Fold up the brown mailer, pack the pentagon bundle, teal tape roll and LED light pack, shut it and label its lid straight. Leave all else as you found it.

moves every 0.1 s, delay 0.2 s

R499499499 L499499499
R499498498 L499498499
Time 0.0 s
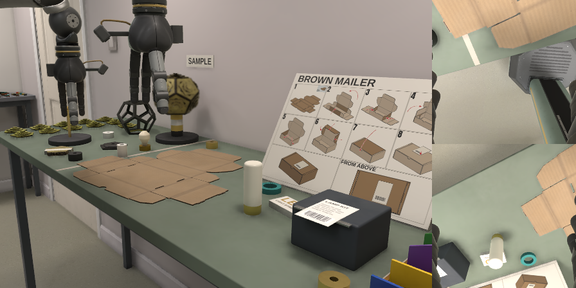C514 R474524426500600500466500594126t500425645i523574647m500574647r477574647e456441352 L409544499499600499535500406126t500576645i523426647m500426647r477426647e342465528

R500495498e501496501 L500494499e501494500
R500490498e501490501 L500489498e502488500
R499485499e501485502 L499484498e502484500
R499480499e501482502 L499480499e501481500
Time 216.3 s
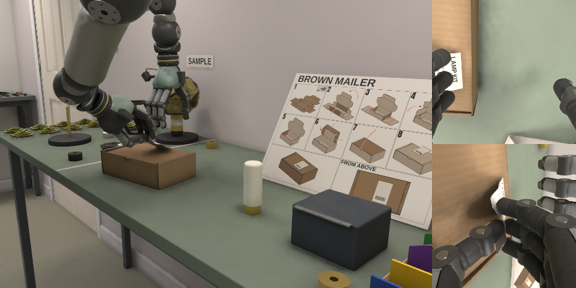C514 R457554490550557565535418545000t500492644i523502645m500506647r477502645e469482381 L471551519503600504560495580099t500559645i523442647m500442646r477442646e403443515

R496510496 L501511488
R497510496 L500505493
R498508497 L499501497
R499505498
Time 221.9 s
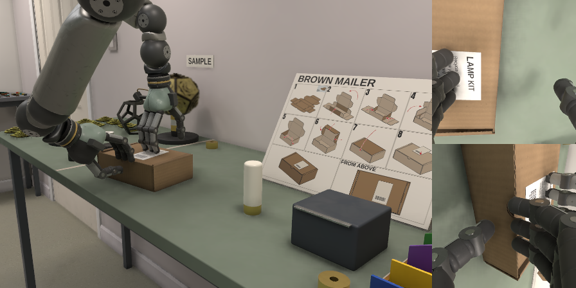C514 R445567475551556565534417545015t500482645i523513645m500514647r477514647e467481387 L467563505507599509561489578093t500560645i523444647m500449647r477442647e403450515

Ri500508502m500491496r500492496 L489502487502500498500m500501500
L489502487i500494499
L489502486501500499500i500488498m500503500
Ri500509503m500491497r500492497 L492502491i500487498
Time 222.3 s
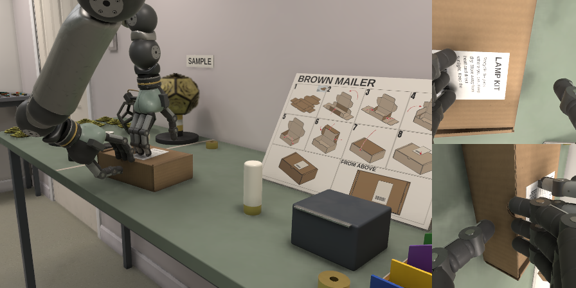C514 R445567475551556565534417545015t500482645i523514646m500515647r477515647e467481387 L462563499509599511561486578103t500559645i523449648m500439646r477442647e401448516

Rr500492497
R500504500499500501500 Li500494499
Ri500509504m500491497r500492497 L499501499i500499500
R500503500t500498500i500512504m500493497r500494498 L499500499i500504500r500499500
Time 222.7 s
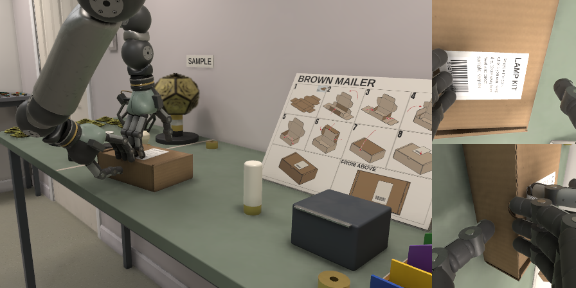C514 R445567475550557565535418545016t500482645i523515645m500516647r477515646e467481387 L460563496509599512561485578100t500560645i523438646m500442646r477443647e401449517

R499499498t500495500i500516503m500497497r500499498 L500494500i500506501
R498494496t500492500i500521502m500502497r500504498 L500486502r500498500
R495484488t500489500i500518500m500510499r500511499 L498478503499500500500r500499500
R492475478t500488500i500508499m500518502r500517502 L493474506499499501500
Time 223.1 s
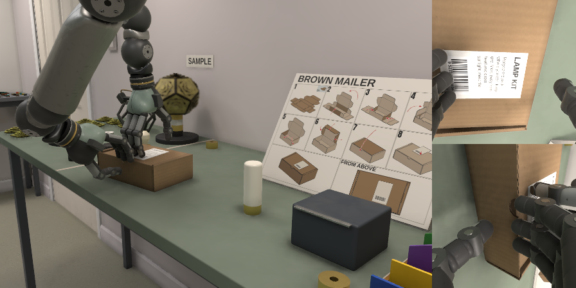C514 R445567474550557565535418546016t500479645i523524648m500513645r477514645e467481386 L460561496509599512561485578100t500560645i523440646m500442646r477442647e400448517

R496472471t500487500i500504499m500519503r500517502 L483471513499497502500
R503473469t500487500i500505499m500517502r500516502 L474469518498495502500e475479519
R506475469t500487500i500508499m500514501r500514500 L469468523497494502500
R506478473m500510500 L468469524497493502500
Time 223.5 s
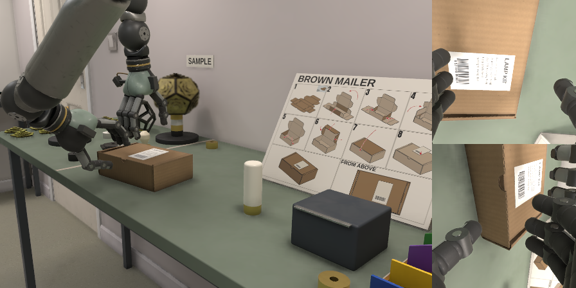C514 R443557464550558565535418546047t500467645i523536647m500531646r477531646e472474384 L455550500507599510559488580100t500560645i523442647m500442646r477442647e395442522

R504487483 L471472521498494502500
R501495493 L476476516498496502500
Rm500501500r500501500 L486487508499498501500
L496496502
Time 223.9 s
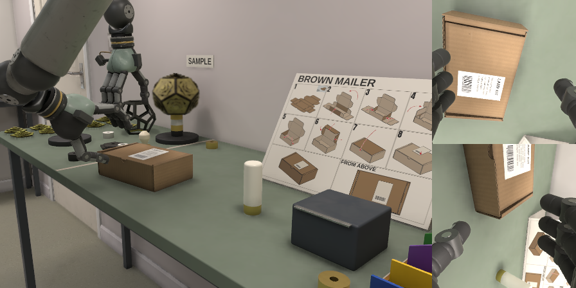C514 R446550455550558565535418546068t500457645i523543647m500542647r477542646e476460383 L442537510504600506552492585100t500560645i523442647m500442646r477442647e380433531

hold
hold
hold
hold
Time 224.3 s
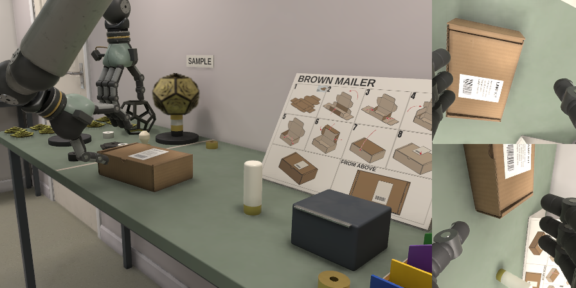C514 R446550455550558565535418546069t500456645i523543647m500543647r477543646e476460383 L440535512504600506551493586100t500560645i523442647m500442646r477442647e376432533

R498500499 L499499498
R498500499
hold
hold
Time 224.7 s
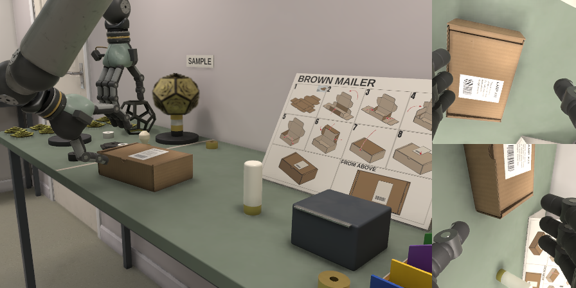C514 R445550455550558565535418546069t500456645i523543647m500543647r477543646e476460384 L440535511504600506551493586100t500560645i523442647m500442646r477442647e376432532

hold
hold
hold
hold
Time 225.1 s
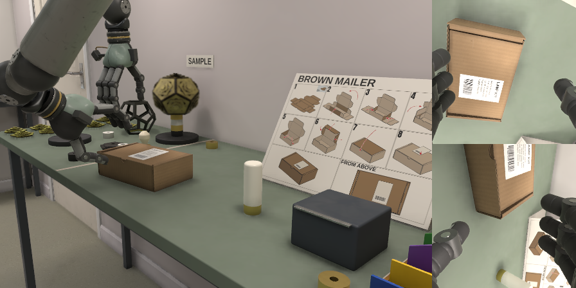C514 R445550455550558565535418546069t500456645i523543647m500543647r477543646e476461384 L440535511504600506551493586100t500560645i523442647m500442646r477442647e376432532

hold
hold
hold
hold
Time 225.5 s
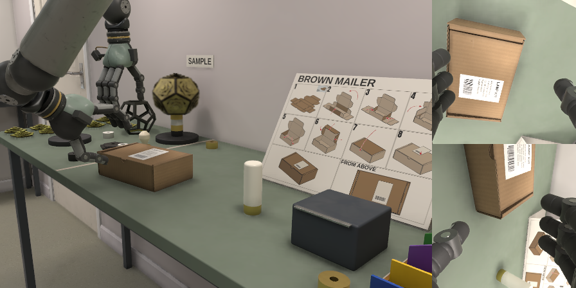C514 R445550455550558565535418546069t500456645i523543647m500543647r477543646e476461384 L440535511504600506551493586100t500560645i523442647m500442646r477442647e376432532

done
